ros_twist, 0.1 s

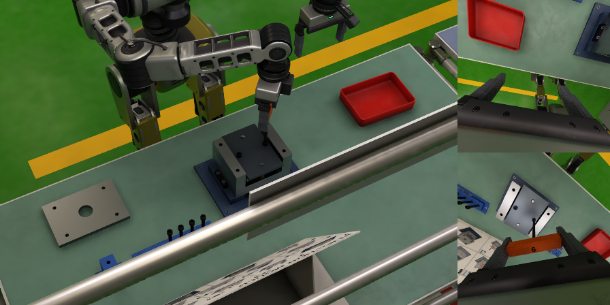R 495 -26 1162, 0 -1 -100, -65 76 0, 89. L 370 221 1133, 0 0 -100, -11 -99 0, 110. Base. Camera 1295 -699 2374, -49 35 -80, 56 83 2

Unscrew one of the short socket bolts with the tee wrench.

right_twist: {linear: {x: -0.001, y: -0.001, z: 0.004}, angular: {x: 0.02, y: -0.05, z: -1.79}}
right_gripper: {position: 0.079}
left_twist: {linear: {x: 0.000, y: 0.000, z: 0.000}, angular: {x: 0.00, y: 0.00, z: 0.00}}
left_gripper: {position: 0.110}
cmd_vel: {linear: {x: 0.000, y: 0.000}, angular: {z: 0.00}}
